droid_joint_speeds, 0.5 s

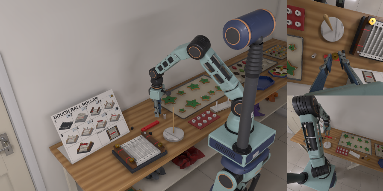R joints -33 34 -21 102 16 46 -21, 504 150 147, 1 0 -100, -44 90 0, 25. Torso joints 448. Base. Camera -659 1147 1210, 68 -52 -52, -64 -77 -6

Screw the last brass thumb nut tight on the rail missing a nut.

[0.17, -0.12, 0.38, -0.12, -0.32, 0.16, -1.41, 0.91, 0.000, 0.000, 0.000, 0.000]
